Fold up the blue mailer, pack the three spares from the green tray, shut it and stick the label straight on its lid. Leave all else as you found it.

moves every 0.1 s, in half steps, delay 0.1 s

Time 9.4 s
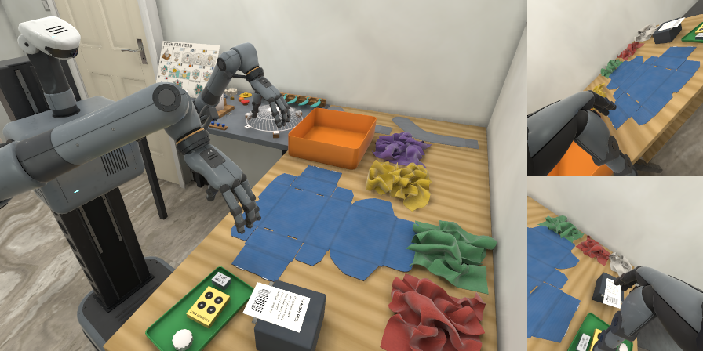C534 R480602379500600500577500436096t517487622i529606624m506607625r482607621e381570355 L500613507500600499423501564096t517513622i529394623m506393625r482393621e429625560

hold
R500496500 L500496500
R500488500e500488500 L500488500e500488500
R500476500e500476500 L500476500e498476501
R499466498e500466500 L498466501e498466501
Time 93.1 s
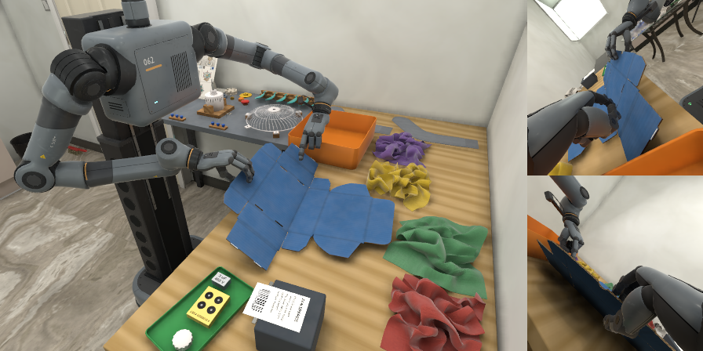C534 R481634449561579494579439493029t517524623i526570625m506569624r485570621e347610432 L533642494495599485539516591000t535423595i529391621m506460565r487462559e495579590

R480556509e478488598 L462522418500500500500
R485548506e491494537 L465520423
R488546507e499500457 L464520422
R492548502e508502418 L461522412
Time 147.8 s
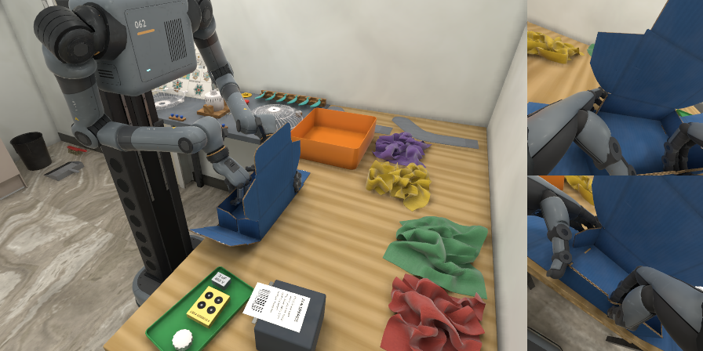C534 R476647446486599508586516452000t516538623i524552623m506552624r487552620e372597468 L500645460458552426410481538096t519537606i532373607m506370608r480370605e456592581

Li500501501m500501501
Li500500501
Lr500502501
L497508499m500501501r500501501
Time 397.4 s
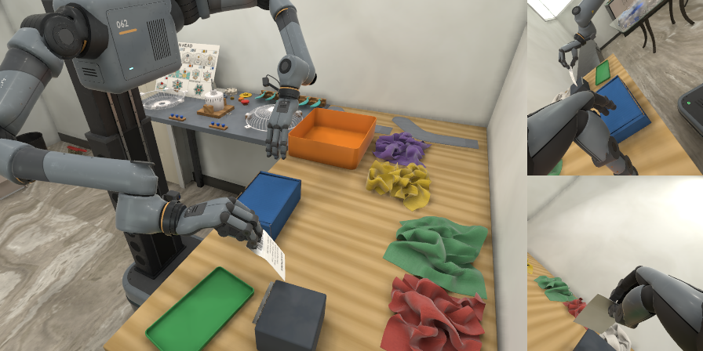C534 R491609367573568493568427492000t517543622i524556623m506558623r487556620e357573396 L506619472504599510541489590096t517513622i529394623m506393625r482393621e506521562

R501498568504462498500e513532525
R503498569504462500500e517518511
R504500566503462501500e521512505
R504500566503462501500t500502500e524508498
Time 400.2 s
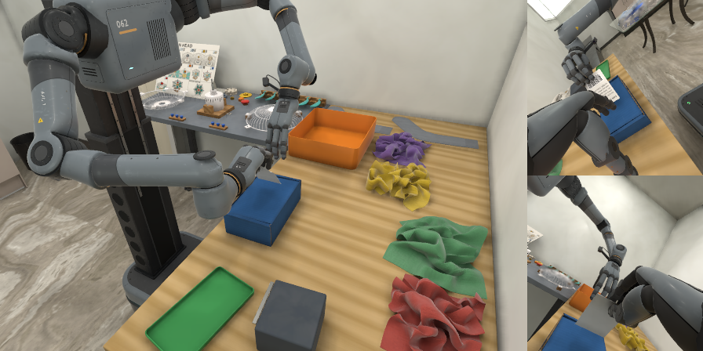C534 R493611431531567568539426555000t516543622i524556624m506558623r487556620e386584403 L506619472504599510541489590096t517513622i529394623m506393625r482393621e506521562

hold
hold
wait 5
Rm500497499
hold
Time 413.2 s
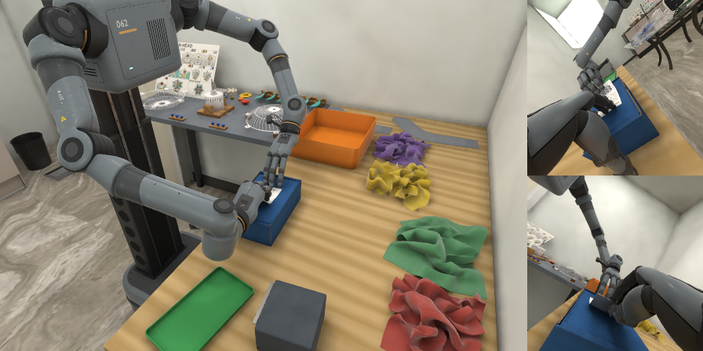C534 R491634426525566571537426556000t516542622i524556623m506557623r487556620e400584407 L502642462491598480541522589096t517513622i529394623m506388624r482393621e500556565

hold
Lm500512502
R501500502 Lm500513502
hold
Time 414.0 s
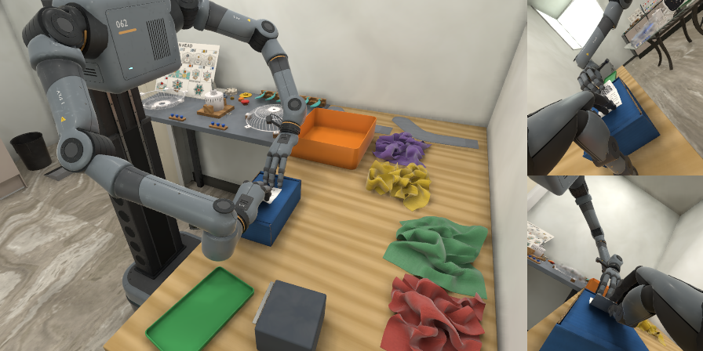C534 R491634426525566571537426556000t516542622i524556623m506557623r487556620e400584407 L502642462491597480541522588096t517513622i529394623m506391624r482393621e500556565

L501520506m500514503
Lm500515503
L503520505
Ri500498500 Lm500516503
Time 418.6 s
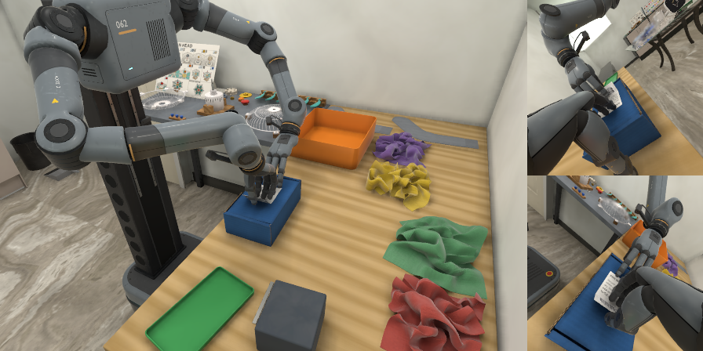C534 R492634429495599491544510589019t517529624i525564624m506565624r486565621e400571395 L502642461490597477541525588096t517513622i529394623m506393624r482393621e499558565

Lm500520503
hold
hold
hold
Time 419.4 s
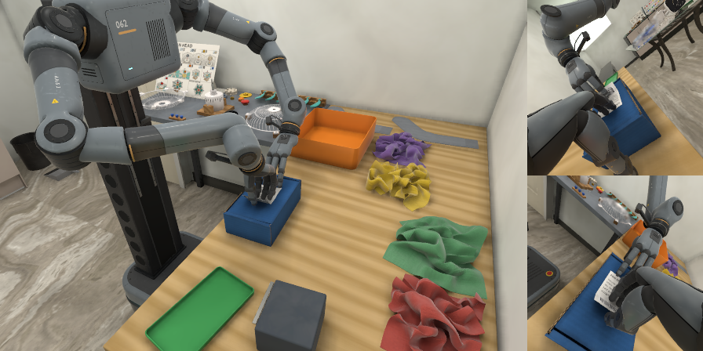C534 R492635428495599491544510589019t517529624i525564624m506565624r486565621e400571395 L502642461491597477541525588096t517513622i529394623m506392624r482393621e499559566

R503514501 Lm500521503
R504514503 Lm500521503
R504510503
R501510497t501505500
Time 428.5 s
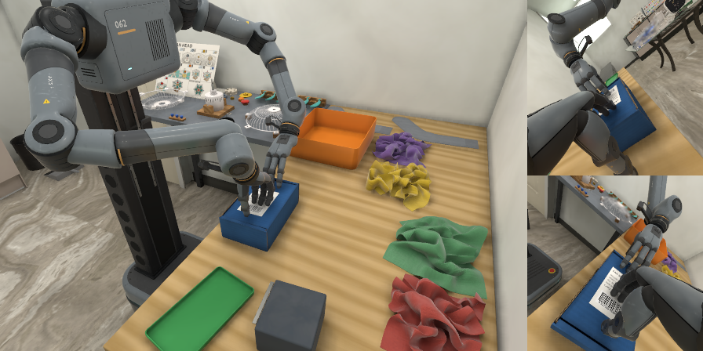C534 R488636421496600491544510589044t517516624i526577624m506575624r485577621e396571394 L501642460490597476541526587096t517513622i529394623m506395625r482393621e499559565

Rm500507501
Ri500503501
R504510503m500506502 Lm500528501
R503512501 L507528512m500528501
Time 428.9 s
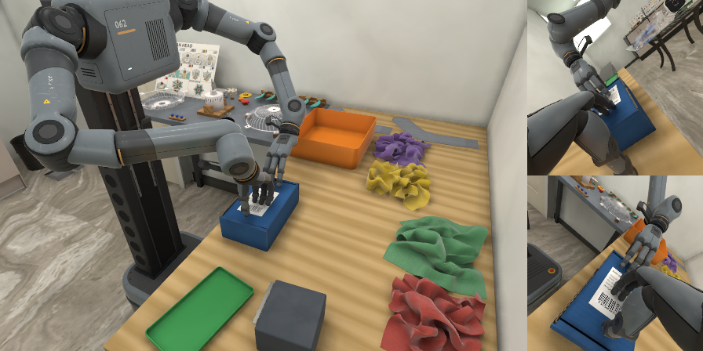C534 R489636421496600491544510589047t517515624i526579624m506579624r485578621e397571394 L501642461491597476541525588096t517513622i529394623m506394625r482393621e499559565

R499512494i500503501 Lm500527501
R494512485m500504502
R491514480i500501500
R490514478i500499500m500500501
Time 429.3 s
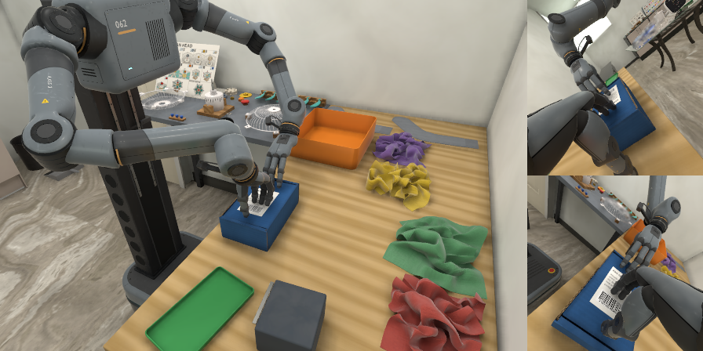C534 R488636420497600492544509589051t517515624i527582625m506584625r485578621e396571393 L502642461491597476541526588096t517513622i529394623m506393625r482393621e499559565

R491514475i500497500m500496501
R490516474i500497500m500493501
R490514474m500492501 L508528510
R488514474m500492500 Lm500527501
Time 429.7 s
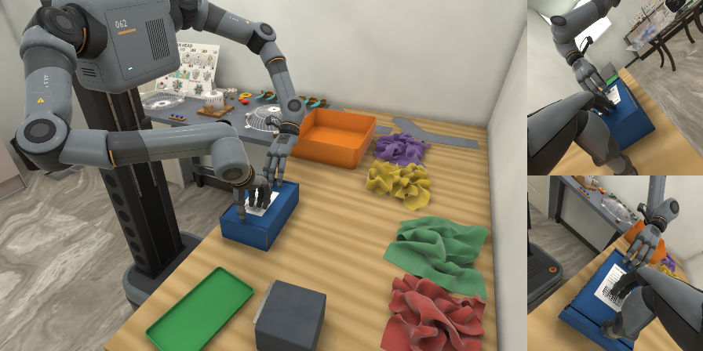C534 R486636416497600492544508590050t517515624i526579625m506584625r485578621e394570392 L502642461491597476541526588096t517513622i529394623m506394625r482393621e499559566

R488514474m500493500 Lm500526501
R492514477m500494500
hold
R500514491i500499499
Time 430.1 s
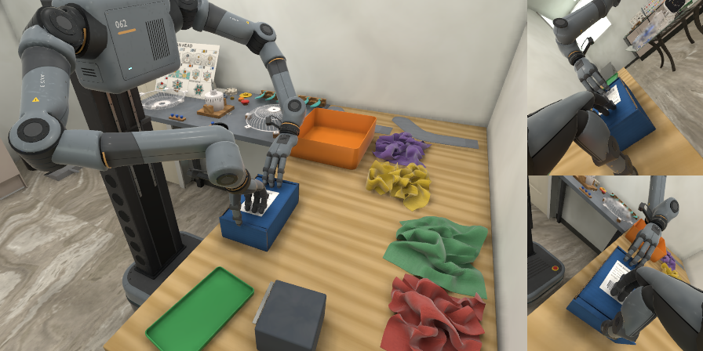C534 R484636413496600492544509589046t517515624i526579625m506577625r485578621e392569391 L502642461491597476541526587096t517513622i529394623m506394625r482393621e499559565

Rm500498500
Rm500499500 L506528511m500525501
Lm500525502
Rm500501501 Lm500524502
hold
Ri500499501m500502501
R502508495 L506522511
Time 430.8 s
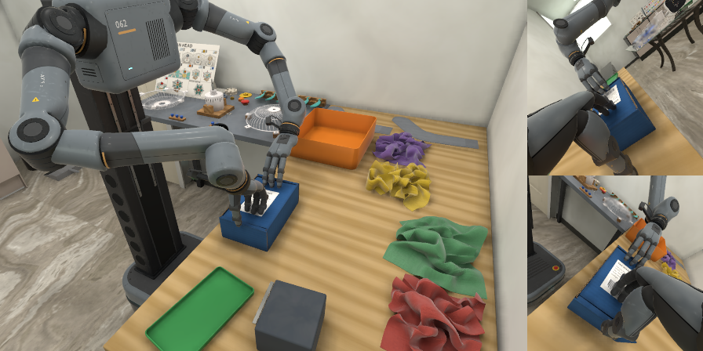C534 R484636412496600492544509589045t517515624i526578624m506575624r485578621e392569391 L502642461491597476541526588096t517513622i529394623m506394625r482393621e499559565

R499486489m500503501 L508500514m500524502
R493460483t500498500i500501500m500505500r500503500 L510470518
R482438476t500493500i501508500m500509500r499508500 L512442526m500517500
R466432466t500487500i501514500m500513499r499513500 L511418528m500494499
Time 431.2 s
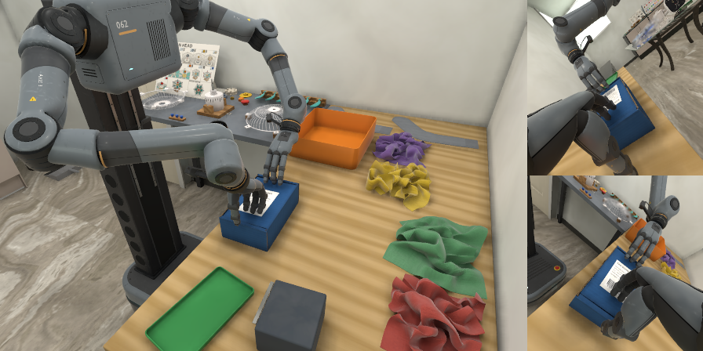C534 R483632410495600491544510589046t517515624i526578625m506578625r485578621e390567390 L503639463491597479541523589094t517513622i529394623m506412627r482393621e500555567

R454434457t500483500i502517500m500516500r499516500 L510410535m500481499
R451434452t500482499i502517499m500518499r499514500 L509410538m500479498
R453436451t500483498i501513499m500517500r498517500 L511412537m500486498
R459440454 L512420534
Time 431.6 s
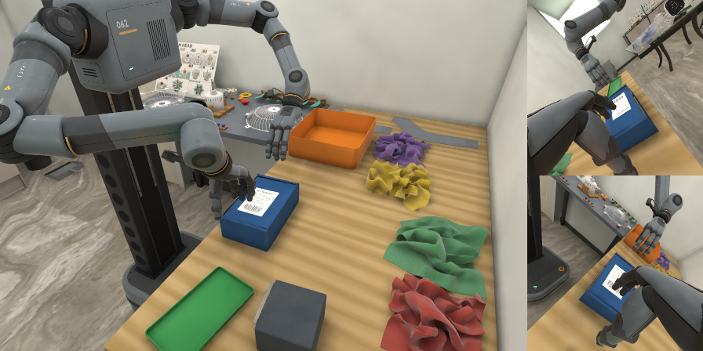C534 R474618401495599491544510589082t517498624i528596625m506596625r483595621e381559385 L505621471492598481541520589096t517513622i529394623m506400626r482393621e501540576

R474464473i501505499r499507500 L508452523
R491488491 L502486508m500499500
hold
hold
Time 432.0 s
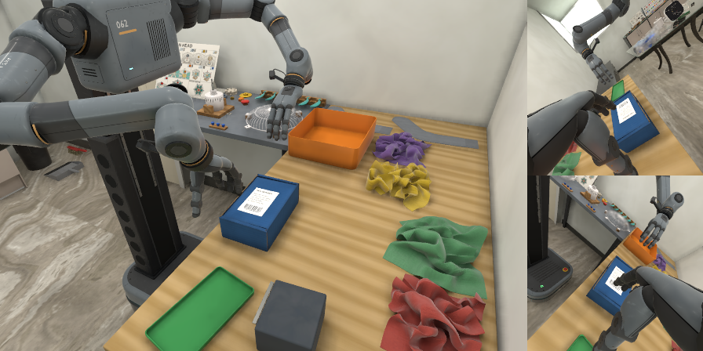C534 R468609395495599491544510589096t517487622i529605624m506607625r482607621e375553383 L507610476492598482541520589096t517513622i529394623m506394624r482393621e499533581

hold
hold
hold
hold
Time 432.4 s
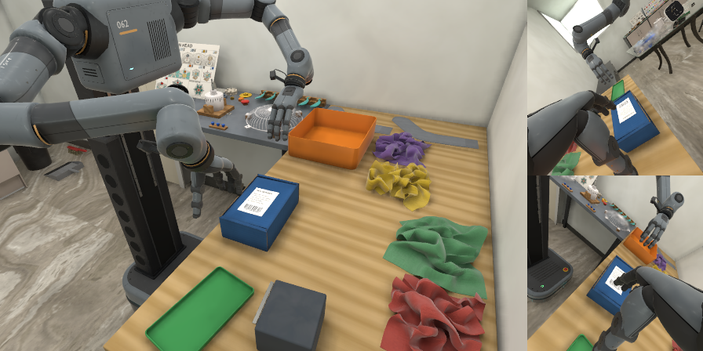C534 R468609395495599491544510589096t517487622i529606624m506607625r482607621e375553383 L507610475491598482541520589096t517513622i529394623m506393624r482393621e499533581

hold
hold
hold
hold
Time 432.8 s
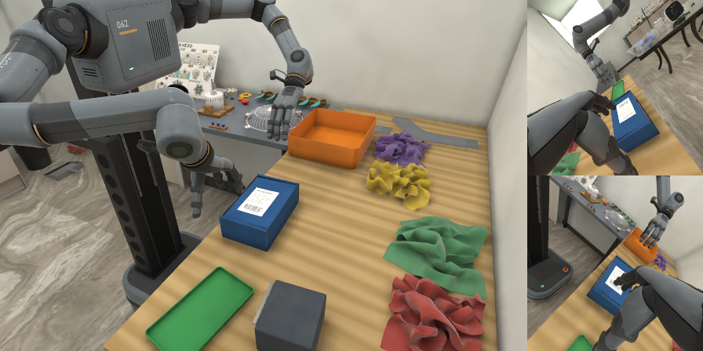C534 R468609395495599491544510589096t517487622i529606624m506607625r482607621e375553383 L507610475491598482541520589096t517513622i529394623m506393624r482393621e499533581

hold
hold
hold
hold
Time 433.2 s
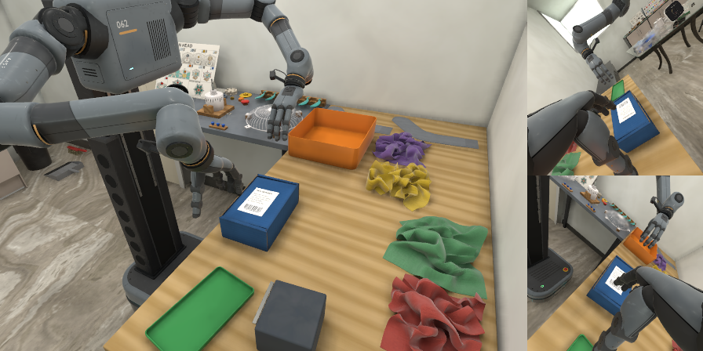C534 R468609395495599491544510589096t517487622i529606624m506607625r482607621e375553383 L507610476491598482541520589096t517513622i529394623m506393624r482393621e499533581

hold
hold
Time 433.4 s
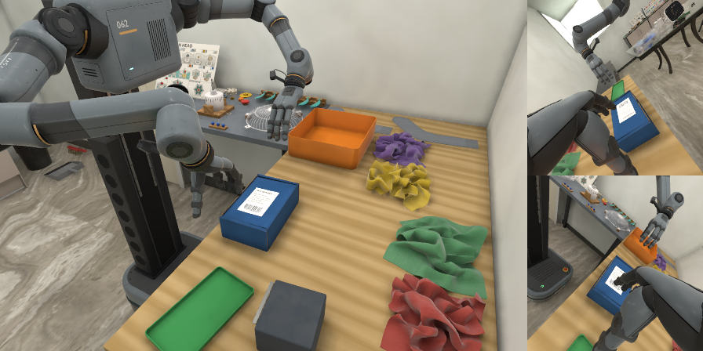C534 R468609395495599491544510589096t517487622i529606624m506607625r482607621e375553383 L507610476491598482541520589096t517513622i529394623m506393624r482393621e499533581

hold
hold
hold
hold
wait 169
done
